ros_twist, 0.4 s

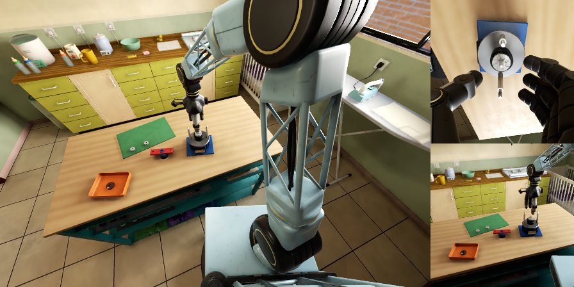R 599 276 208, 1 0 -100, 100 8 1, 63, tips 0 -43 176, 30 40 178, 0 43 179, -30 40 178. Camera 15 200 784, 61 -2 -79, -4 -100 0

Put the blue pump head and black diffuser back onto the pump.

twist: {linear: {x: -0.030, y: 0.104, z: 0.050}, angular: {x: 0.00, y: 0.00, z: 0.00}}
gripper: {position: 0.065}
thumb: {thumb_x: 0.000, thumb_y: 0.000, thumb_z: 0.000}
index: {index_x: 0.000, index_y: 0.000, index_z: 0.000}
middle: {middle_x: 0.000, middle_y: 0.000, middle_z: 0.000}
ring: {ring_x: 0.000, ring_y: 0.000, ring_z: 0.000}
